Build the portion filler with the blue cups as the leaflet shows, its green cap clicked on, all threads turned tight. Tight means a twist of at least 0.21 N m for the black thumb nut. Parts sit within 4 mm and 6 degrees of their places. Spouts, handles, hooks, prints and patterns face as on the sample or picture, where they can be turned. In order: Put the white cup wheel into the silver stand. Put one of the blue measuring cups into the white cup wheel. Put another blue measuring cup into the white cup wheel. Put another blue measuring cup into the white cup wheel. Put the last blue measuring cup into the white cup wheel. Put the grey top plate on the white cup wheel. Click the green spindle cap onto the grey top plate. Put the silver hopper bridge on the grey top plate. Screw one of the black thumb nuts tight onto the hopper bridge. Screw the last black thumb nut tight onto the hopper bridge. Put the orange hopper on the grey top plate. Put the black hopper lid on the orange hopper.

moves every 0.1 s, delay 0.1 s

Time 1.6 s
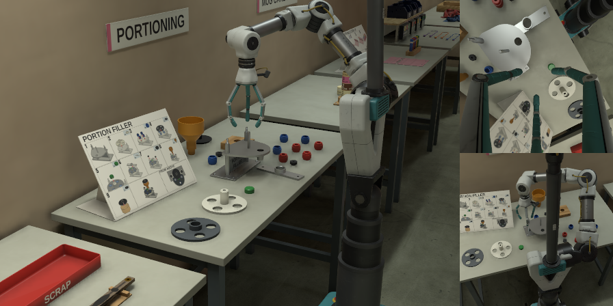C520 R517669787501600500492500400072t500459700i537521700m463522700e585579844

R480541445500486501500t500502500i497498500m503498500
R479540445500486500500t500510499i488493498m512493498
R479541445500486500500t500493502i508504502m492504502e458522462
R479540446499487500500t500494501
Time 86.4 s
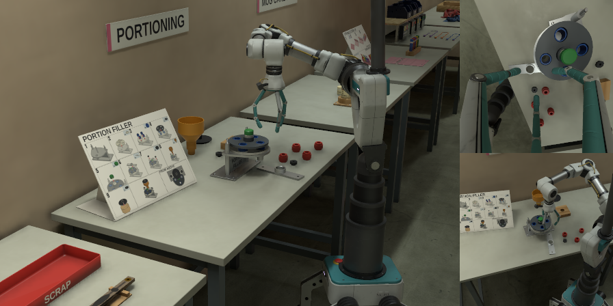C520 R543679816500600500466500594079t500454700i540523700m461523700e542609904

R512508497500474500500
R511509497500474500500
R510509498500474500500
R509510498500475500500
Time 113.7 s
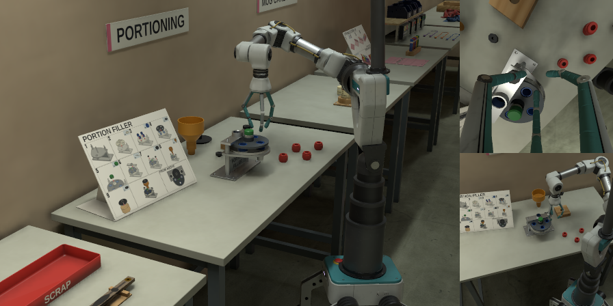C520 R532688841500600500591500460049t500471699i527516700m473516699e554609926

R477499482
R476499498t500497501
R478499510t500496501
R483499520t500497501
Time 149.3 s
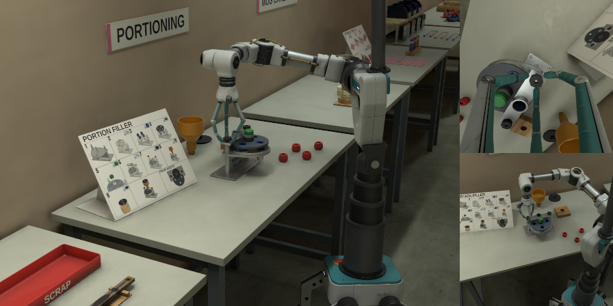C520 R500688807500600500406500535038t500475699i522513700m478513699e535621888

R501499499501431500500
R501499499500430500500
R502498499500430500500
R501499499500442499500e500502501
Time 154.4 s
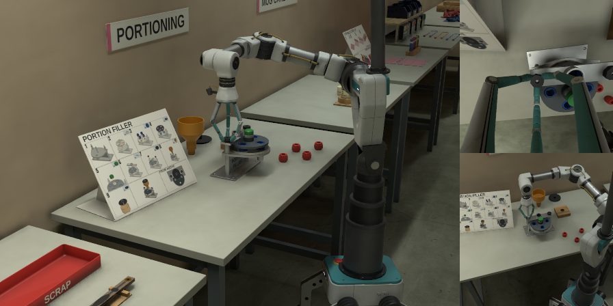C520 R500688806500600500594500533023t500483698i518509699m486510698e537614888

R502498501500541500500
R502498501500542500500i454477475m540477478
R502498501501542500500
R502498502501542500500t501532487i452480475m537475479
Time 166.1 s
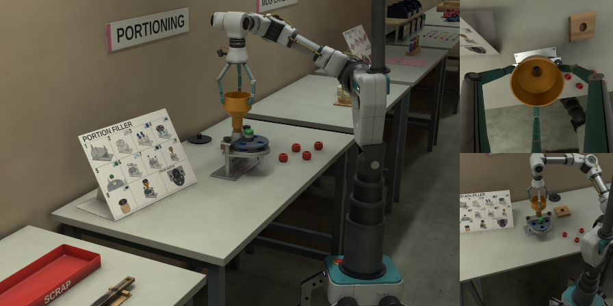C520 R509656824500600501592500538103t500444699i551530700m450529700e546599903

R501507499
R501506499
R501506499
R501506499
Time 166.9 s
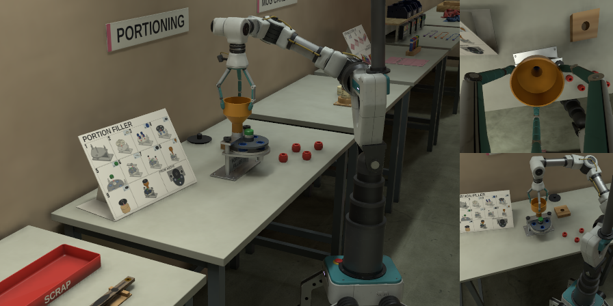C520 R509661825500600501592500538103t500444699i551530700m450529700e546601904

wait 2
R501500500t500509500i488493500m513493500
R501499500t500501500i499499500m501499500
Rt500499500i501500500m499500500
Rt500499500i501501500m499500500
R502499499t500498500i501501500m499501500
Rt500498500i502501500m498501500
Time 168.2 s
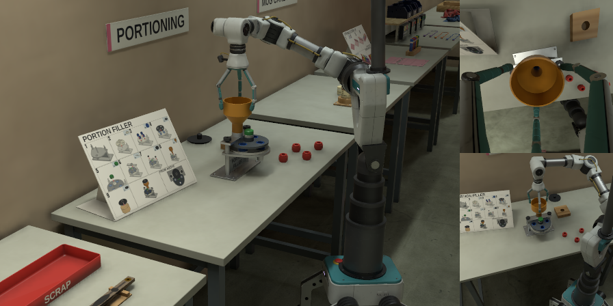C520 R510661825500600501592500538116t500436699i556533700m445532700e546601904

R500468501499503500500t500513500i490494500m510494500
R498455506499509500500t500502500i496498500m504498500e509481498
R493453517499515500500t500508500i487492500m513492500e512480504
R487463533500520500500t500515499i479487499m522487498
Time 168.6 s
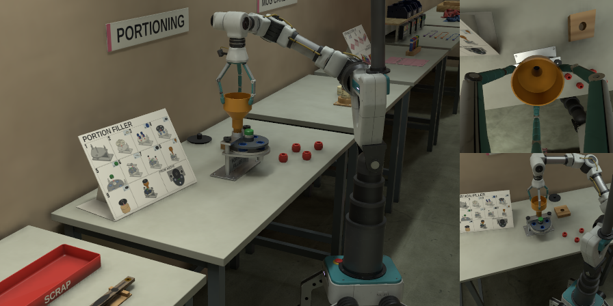C520 R509654825500600500593500536105t500444699i552531700m449530700e547598904

R481480546500524500500t500518499i476486498m524486498
R477497554499525500500
R476510557499526501500
R476518556500526501500
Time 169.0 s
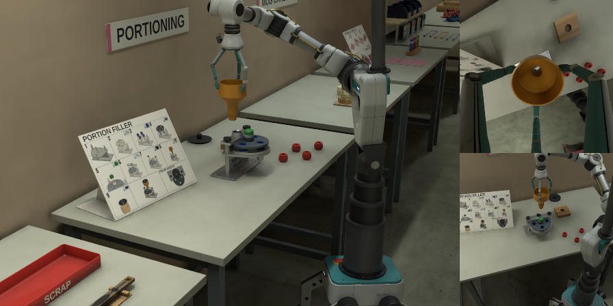C520 R504645838501600499599500512103t500444699i552530700m450529700e551595910

R477522555500526501500
R477524553500526501500
R477524553500526501500
R478524553500525501500e510515526
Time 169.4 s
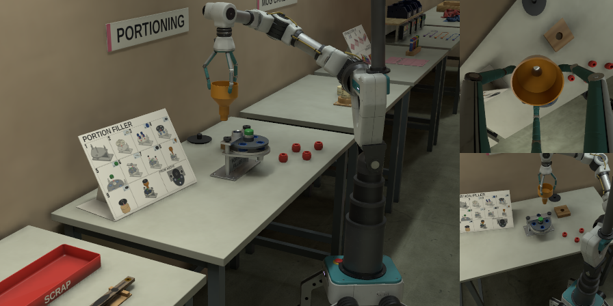C520 R495652856499600498599500483103t500444699i552530700m450529700e554600921

R478524553500525501500e510514524
R478525553500525501500e509515522
R477525553500526501500e508516520
R478526553500526501500e506515517
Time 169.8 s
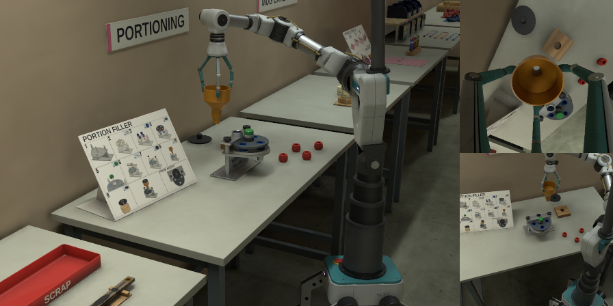C520 R487661875498600498588501453103t500444699i552530700m450529700e558606930

R477526553500526501500
R478527552500526501500
R479531550500526501500i476488498m524488498
R480535548501526501500
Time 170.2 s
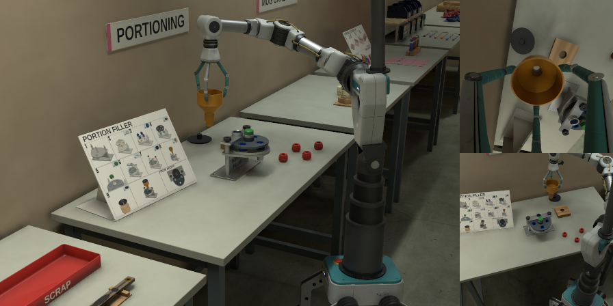C520 R480669891497600498574501432103t500444699i552530700m450529700e560610934

R482540544501525502500
R484544539501525502500
R487550533501522502500
R490557526501518501500
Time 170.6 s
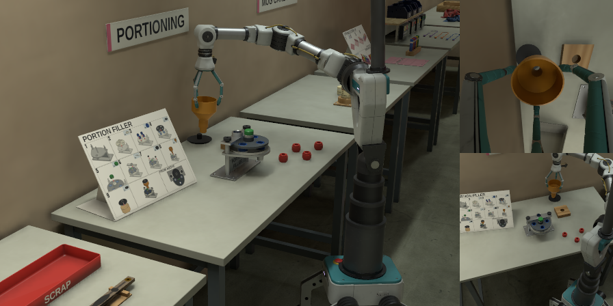C520 R472684907496600500549502413103t500445699i552530700m450530700e560618938

R493563518500512501500
R496564509
R500567506
R501556503t500513499e496521501
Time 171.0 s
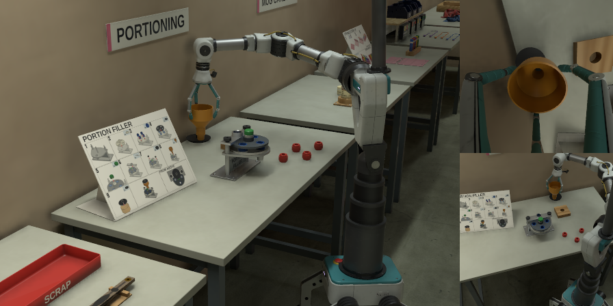C520 R470698912494600500537502407102t500447699i551529699m447530699e559623939

R501530499t500521497i481490497m521487496
R504513498t500522497i484489497m516489497
R503511498m511492498
Rt500519497m507495500
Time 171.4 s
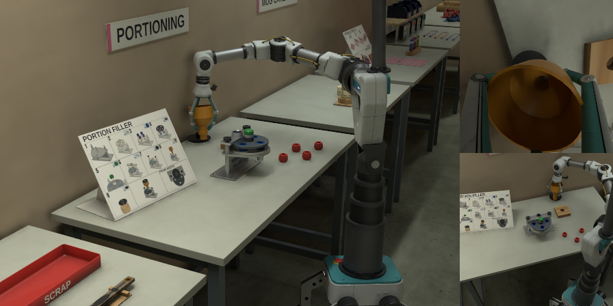C520 R470711914494600500536502407056t500460698i530518698m476515696e559628940

Ri484490497m511493499
hold
R502511500501500499500
hold
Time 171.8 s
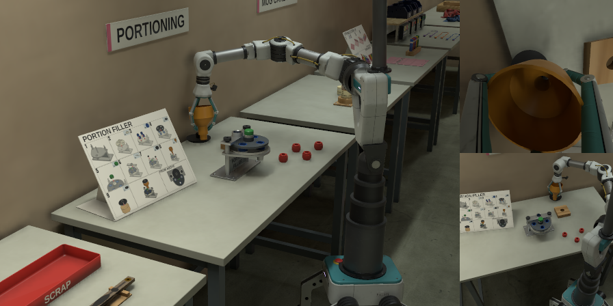C520 R469711913494600500536502407056t500460698i530518698m476515696e558628939

hold
hold
R502510500
hold
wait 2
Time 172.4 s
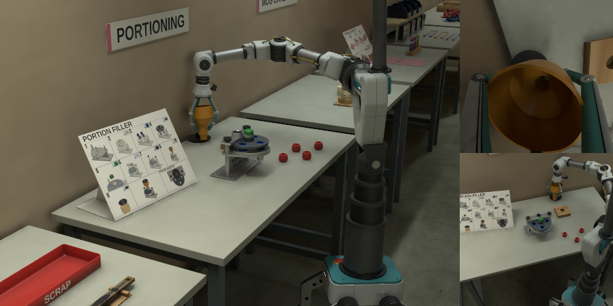C520 R469711913494600500536502407055t500461698i530518698m476515696e558628939

hold
hold
hold
hold
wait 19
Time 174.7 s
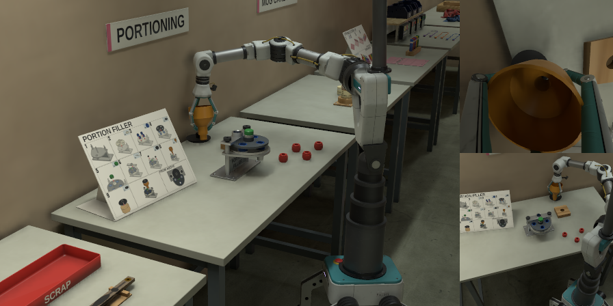C520 R469711913494600500536502407055t500461698i530518698m476514696e558628939

hold
hold
hold
hold
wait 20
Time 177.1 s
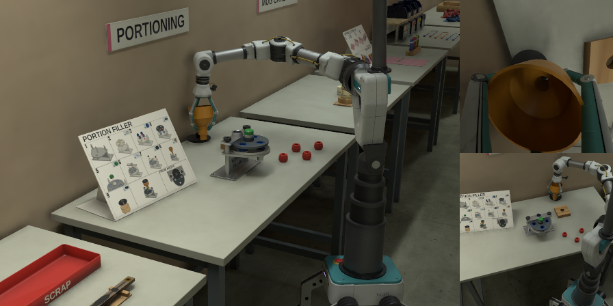C520 R469711913494600500536502407055t500461698i530518698m476514696e558628939

hold
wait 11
R502505500
R503499500
R502492500
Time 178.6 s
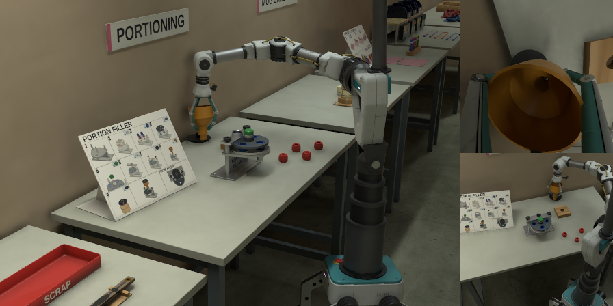C520 R469711913494600500536502407055t500461698i529518698m477514696e558628939

R503484499
R504471496
R507459493
R510454489
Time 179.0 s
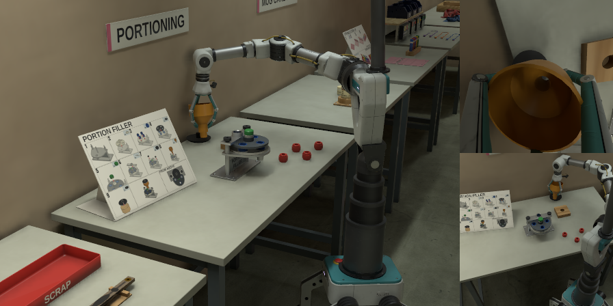C520 R470705913495600501536503407054t500461698i529518698m477514696e559625940

R512455487
R511463487
R510472490
R507483493
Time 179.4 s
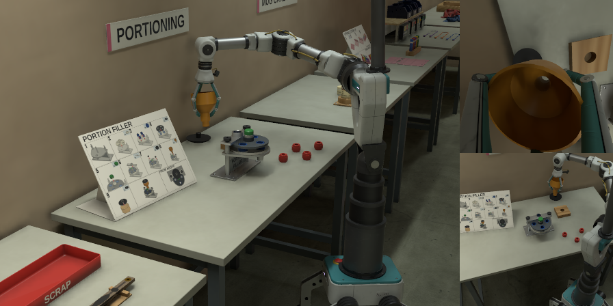C520 R473693910494600501536503407054t500461698i529518698m477514696e561621940

R505490495
hold
hold
hold
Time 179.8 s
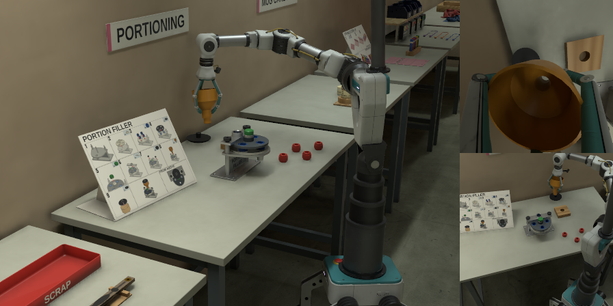C520 R474690909495600501536503407054t500461698i529518698m477514696e562619940

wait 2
R504496491500498500500
R508493481501497500500
R514487465502494501500
R519483453503492502500e499487494
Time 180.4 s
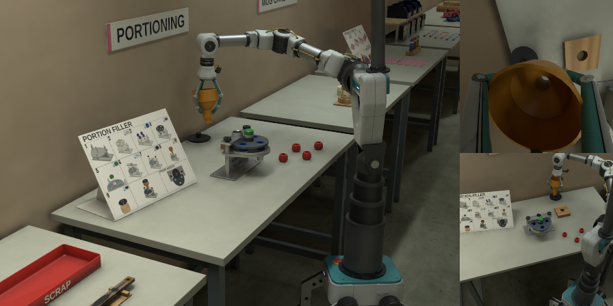C520 R475690906495600501538503407054t500461698i529518698m477514696e562619940

R523479444504490502500e497483490
R525478440504490502500e495482487
R526478437504489502500e492484484
R526478437504489502500e491482481
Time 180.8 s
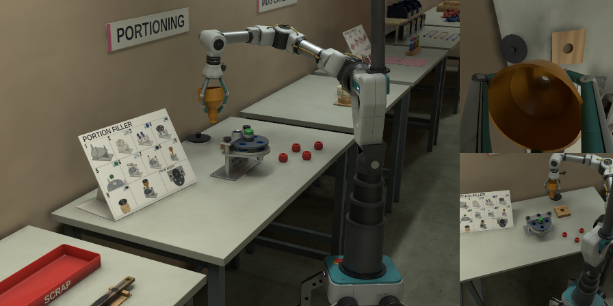C520 R482684889492600505547508412054t500461698i529518698m477514696e561614937

R526478436503489502500
R526478437503489502500
R526478436503489503500
R526478437503489503500
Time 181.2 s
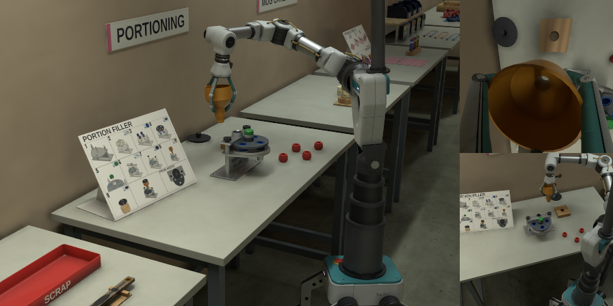C520 R490677869489599507557513419054t500461698i529518698m477514696e558607931

R527478437503489503500
R527479437503489503500
R527482436503489503500e489480463
R526484436503489503500
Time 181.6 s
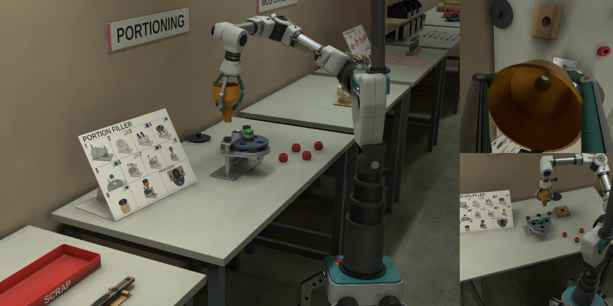C520 R498670846483598510567519428054t500461698i529518698m477514696e553599917

R525490439503490503500
R524497446502491503500
R517505461501493502500
R511509476501495502500
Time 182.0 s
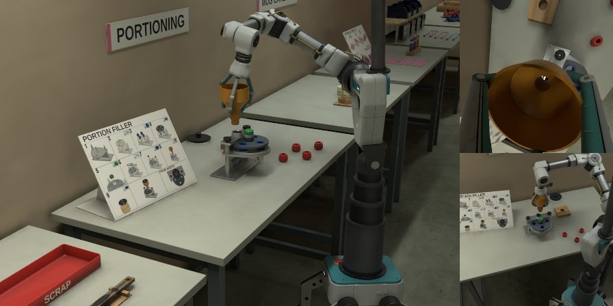C520 R505668830479597511573523436054t500461698i529518698m477514696e550595907

R505509490
R503507496
hold
hold
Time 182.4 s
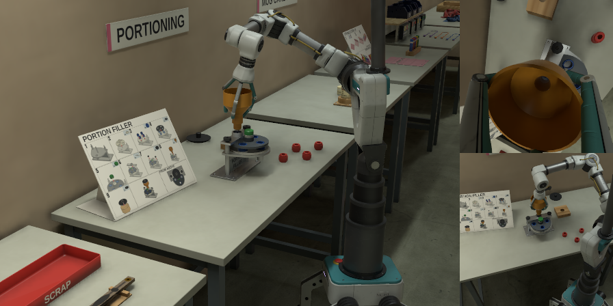C520 R506671826478597511575524438054t500461698i529518698m477514696e549595903

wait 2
R501500499m509493499
R501502499
R500504499
R500506499
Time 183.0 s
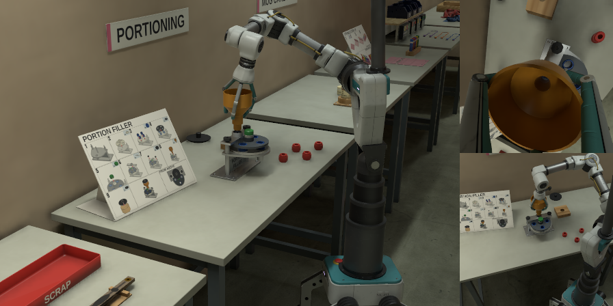C520 R506671826478597511575524438054t500461698i529518698m477514696e548595903

R501506498
R501506498
R501506498
R501506499
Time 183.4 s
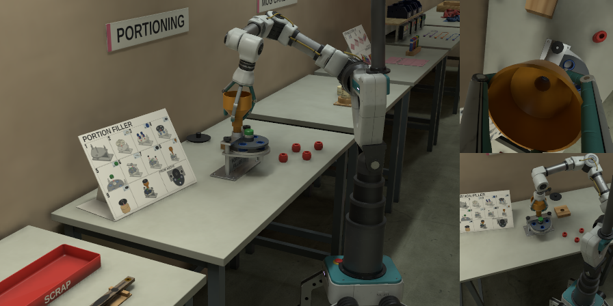C520 R506674826478597511575524438054t500461698i529518698m477514696e548597903

R501507499
R502506499
R502506499
R502506499
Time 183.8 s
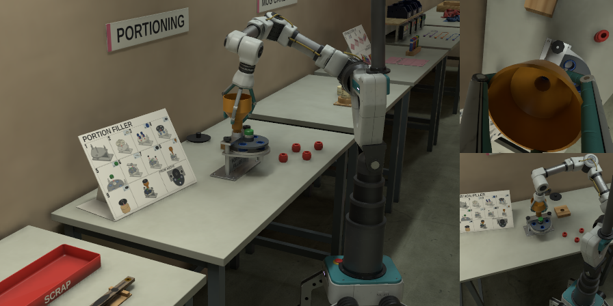C520 R506676826478597511575524438054t500461698i529518698m477514696e547598903

R501507499
R501507499
R501506499
R501504499
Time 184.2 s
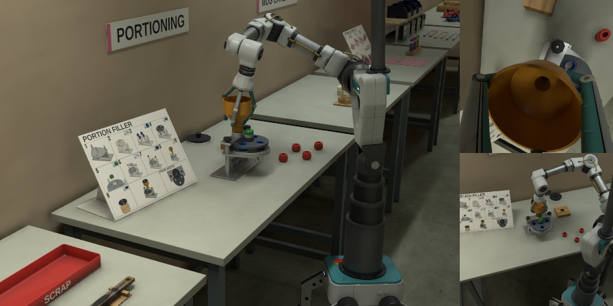C520 R506679826478597511575524438054t500461698i529518698m477514696e547599903

hold
hold
R501501499t500511499i491493499m506497500
Rt500502500i498499500m501499500
Rt500499500i500501500m499500500
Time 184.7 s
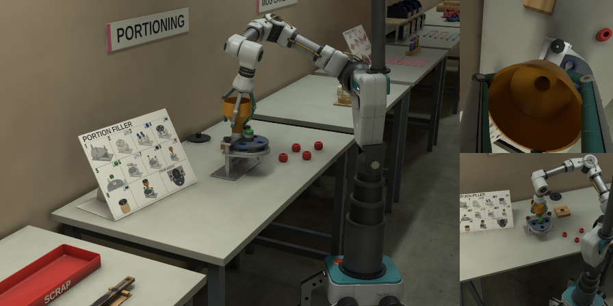C520 R506680826478597511575524438056t500460699i530518698m477514696e546599903

Ri501501500m499501500
Rt500500499i501501500m500501500
Rt500499500i501501500m500501500
Rt500494500i507505500m491506501
Rt500487501i514508501m480511503
